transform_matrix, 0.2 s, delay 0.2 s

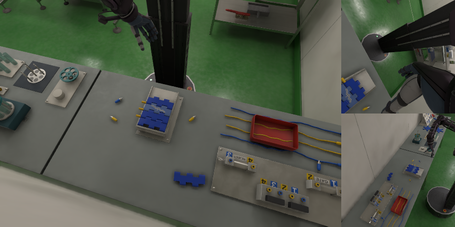R 376 62 304, 34 48 -81, -91 -6 -42, 81, tips 13 -10 103, 18 89 104, 3 90 105, -11 90 102, -24 88 86. Base. Camera 869 312 808, -42 -14 -90, -28 96 -2
matrix: 0.245 -0.907 0.342 0.376 -0.878 -0.058 0.476 0.062 -0.412 -0.417 -0.810 0.304; gripper: 0.081; thumb: 0.013 -0.010 0.103; index: 0.018 0.089 0.104; middle: 0.003 0.090 0.105; ring: -0.011 0.090 0.102; little: -0.024 0.088 0.086
base: 0.000 0.000 0.000

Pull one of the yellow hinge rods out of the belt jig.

matrix: -0.452 -0.761 0.466 0.454 -0.380 0.636 0.671 0.113 -0.807 0.126 -0.577 0.328
